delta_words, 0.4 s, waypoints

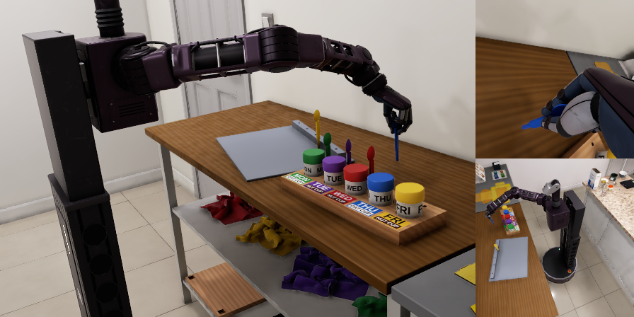R 367 405 1239, 0 100 1, 92 0 -39, 0, tips 12 31 105, 19 42 106, 5 45 105, -9 34 52, -18 33 48. Base. Camera 549, -3 34 94, 100 9 0

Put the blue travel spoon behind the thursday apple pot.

R left 29 down 6 near 124 cw 11 close 1t501504499i500502499m500499499r500500500l500500500 B500500500
